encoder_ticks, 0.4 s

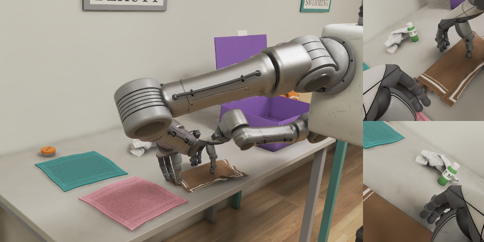R joints 31 18 -66 100 0 -84 81, 558 11 32, 0 6 -100, 100 -7 0, 73, tips 11 7 134, 25 96 136, 6 96 136, -12 96 132. L joints 42 70 -84 122 33 -31 62, 487 218 72, -21 -19 -96, -87 48 10, 32, tips 15 -26 134, 25 -75 135, 7 -75 135, -11 -75 131. Torso joints 826. Base. Camera -357 1099 667, 66 -69 -31, -71 -71 7
2406,2254,1293,3186,2044,1098,2972,73,11,7,134,25,96,136,6,96,136,-12,96,132,2525,2848,1097,3439,2424,1694,2756,32,15,-26,134,25,-75,135,7,-75,135,-11,-75,131,826,0,0,2048

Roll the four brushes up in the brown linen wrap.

2397,2249,1287,3161,2031,1121,2979,73,11,6,134,25,96,135,6,96,136,-12,96,132,2524,2848,1097,3439,2424,1695,2756,33,15,-26,134,25,-74,135,7,-75,135,-11,-75,131,826,0,0,2048
